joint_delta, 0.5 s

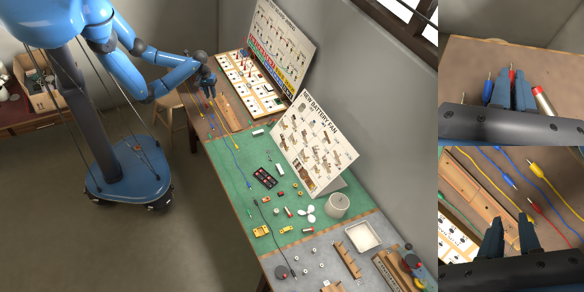R joints -12 12 98 -15 -104 -46, 527 -173 103, 15 -22 -96, -79 56 -25, 25. L joints -26 22 56 -45 -100 -65, 514 176 22, 3 76 -65, 100 -4 0, 10. Torso joints 729. Base. Camera 86 -1374 1339, 23 56 -80, 93 -37 0

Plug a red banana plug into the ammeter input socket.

R459524435431476450500 L576433734698484378490 B500500500
